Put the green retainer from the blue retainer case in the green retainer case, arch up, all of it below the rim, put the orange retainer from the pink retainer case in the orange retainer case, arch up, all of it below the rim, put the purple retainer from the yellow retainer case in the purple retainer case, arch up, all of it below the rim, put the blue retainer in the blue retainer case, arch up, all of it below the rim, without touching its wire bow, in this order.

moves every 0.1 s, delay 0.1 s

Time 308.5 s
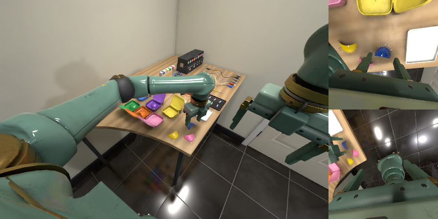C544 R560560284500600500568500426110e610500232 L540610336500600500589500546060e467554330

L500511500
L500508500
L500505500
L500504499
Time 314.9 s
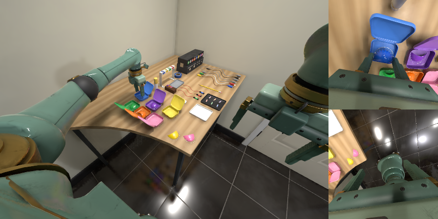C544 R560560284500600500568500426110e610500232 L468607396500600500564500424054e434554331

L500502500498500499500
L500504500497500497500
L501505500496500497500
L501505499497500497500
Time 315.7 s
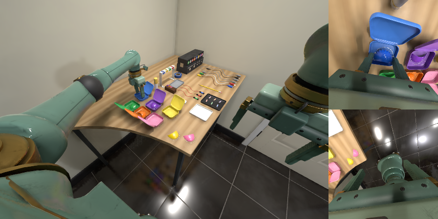C544 R560560284500600500568500426110e610500232 L468611396505600494564492424054e439554331

L498505501501500501500
L499505500503500502500
L499504500504500503500
L500504499504500504500
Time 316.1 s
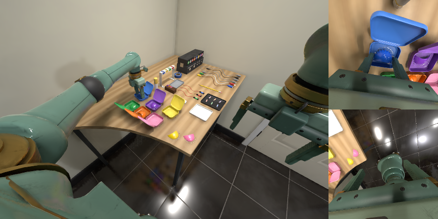C544 R560560284500600500568500426110e610500232 L467613397504600496564494424054e439555331

L501504499503500503500
L500503499
L499502499500500500506
hold
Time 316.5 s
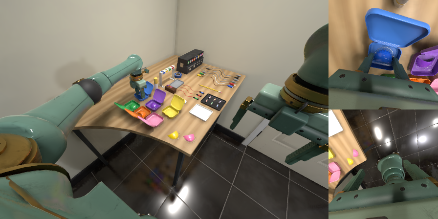C544 R560560284500600500568500426110e610500232 L468615396500600500564500423054e437557330

hold
L500499500
L500499500500500500497
hold
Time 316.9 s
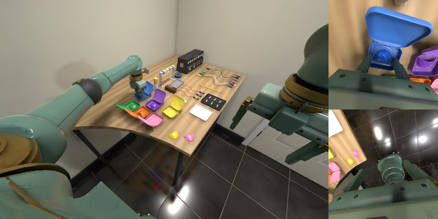C544 R560560284500600500568500426110e610500232 L467615396500600500564500423057e437557330

hold
hold
hold
hold
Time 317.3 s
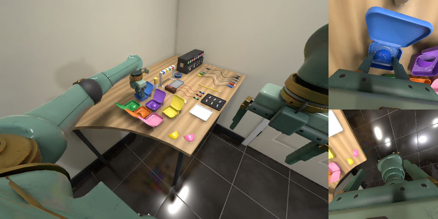C544 R560560284500600500568500426110e610500232 L468615396500600500564500423054e437557330

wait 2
L500494499
L500488499
L500482500
L500477499
L500473495
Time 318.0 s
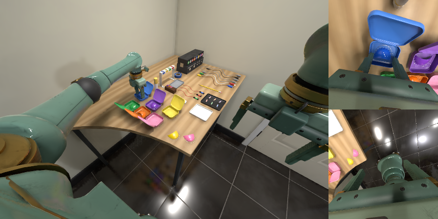C544 R560560284500600500568500426110e610500232 L468611396500600500564500423054e436555331

L499470490
L498467483
L499467476500500500540
L498469473500500500540
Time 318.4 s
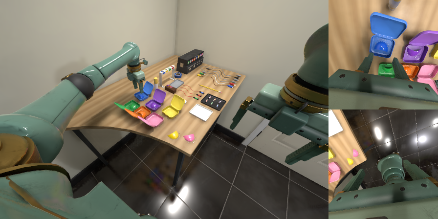C544 R560560284500600500568500426110e610500232 L467599393500600500564500424054e430552330

L498471475499500500540
L499474481498500499520
L499479487
L500488493499500500500
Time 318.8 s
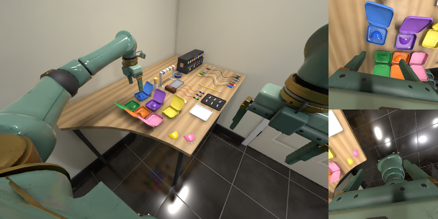C544 R560560284500600500568500426110e610500232 L466587383500600501564501424094e420547328

hold
hold
hold
hold
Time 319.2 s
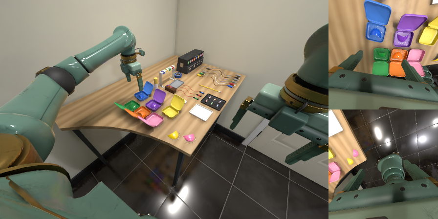C544 R560560284500600500568500426110e610500232 L466584381500600500565500424110e419545327

hold
hold
L499499500
hold
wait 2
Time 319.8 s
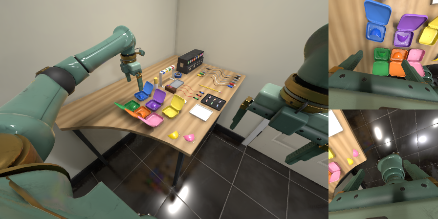C544 R560560284500600500568500426110e610500232 L466584381500600500564500424110e420545327

hold
hold
hold
hold
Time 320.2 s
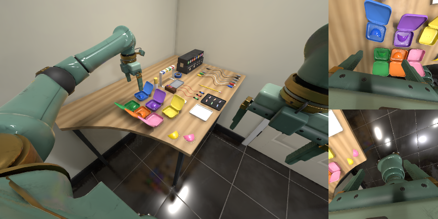C544 R560560284500600500568500426110e610500232 L466584381500600500564500424110e420545327

hold
hold
hold
hold
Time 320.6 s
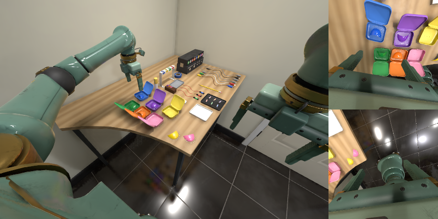C544 R560560284500600500568500426110e610500232 L466584381500600500564500424110e420545327

done
